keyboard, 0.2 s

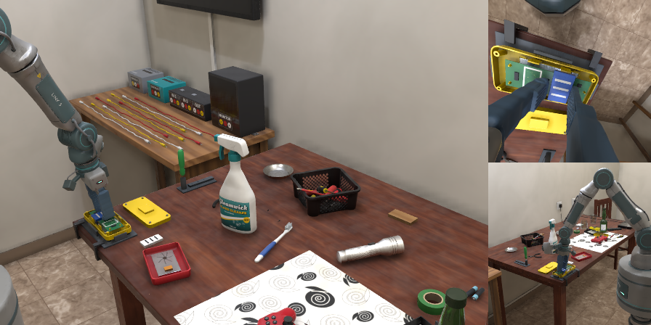R -445 734 1311, 5 99 16, -61 -9 78, 37. Base. Camera 780, -2 42 91, 100 5 0

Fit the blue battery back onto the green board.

> r1 s1 z10
